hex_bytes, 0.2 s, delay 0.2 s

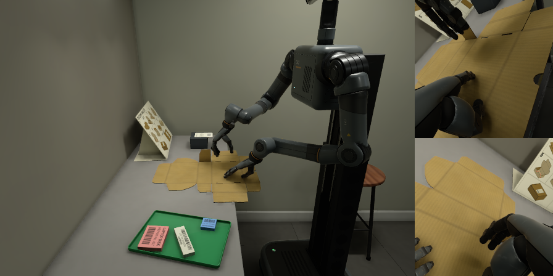R 76 549 1255, 28 96 -7, -92 29 25, 62, tips 17 7 124, 27 86 125, 6 86 125, -16 87 121. L 178 641 1116, 8 99 -7, 84 -11 -54, 62, tips 24 -71 102, 33 -143 96, 6 -155 98, -22 -144 97. Base. Camera 1462, -1 35 94, 100 2 0

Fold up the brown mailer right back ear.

73C6D58EB79576C55B5AA80080080080080080080080080080080080080080080080080080061C800800800800800800800800800800800800800800800
